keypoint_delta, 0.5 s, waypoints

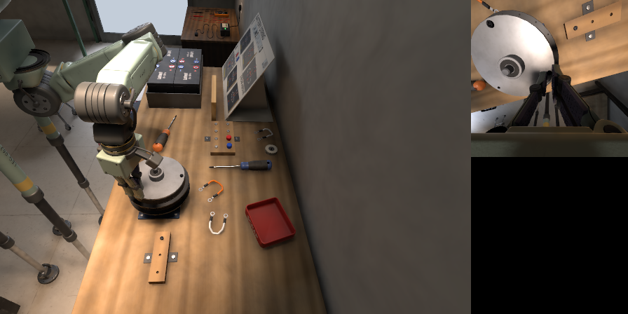R -205 515 364, 0 100 0, -27 0 -96, 8. Camera 636, 5 73 68, 100 -7 0

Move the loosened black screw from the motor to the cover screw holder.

R503500493474500487526500513
